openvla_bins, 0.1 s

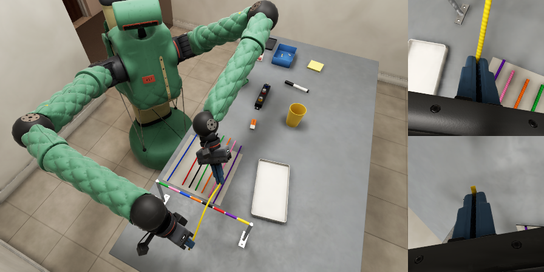R -45 326 746, 46 64 61, -70 -16 69, 3. L 57 157 869, 25 94 21, -87 13 47, 3. Camera 1728, 0 -59 -81

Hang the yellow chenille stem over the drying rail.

130 129 136 138 132 125 0 126 135 131 116 122 131 0
